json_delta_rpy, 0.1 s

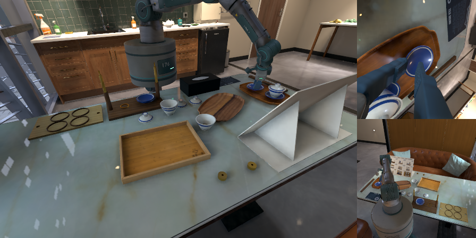R 657 263 800, -23 48 -85, -36 77 53, 21. Base. Camera 988 -703 1187, -60 57 -56, 71 71 -3

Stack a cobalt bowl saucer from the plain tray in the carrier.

{"arm": {"position": {"x": -0.3, "y": 0.1, "z": -7.3}, "rotation": {"roll": -0.3, "pitch": 0.0, "yaw": 0.1}}}
